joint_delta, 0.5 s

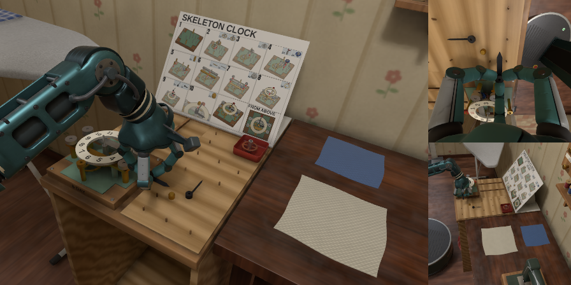R joints -14 -7 117 -15 -73 -158, 396 51 840, 1 0 -100, -99 15 -1, 12, tips 0 -14 136, 12 7 136, -12 7 136. Torso joints 721. Base. Camera 169 -356 1263, 56 59 -58, 76 -64 9

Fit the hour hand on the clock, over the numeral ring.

R281571502389361658488t500502498i497497497m503498498 B500500500
